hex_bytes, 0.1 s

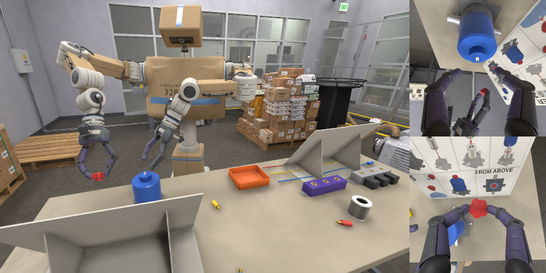R -325 318 483, 18 85 -49, -98 10 -18, 29, tips 0 -22 145, 0 24 145. L -205 338 594, -48 80 -35, 59 0 -81, 62, tips 0 40 146, 0 -39 147. Base. Camera 540, 0 37 93, 100 0 0

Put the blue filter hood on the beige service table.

800800800800800800E3580080080080080080081080283880080080080A800800800800800800800800800
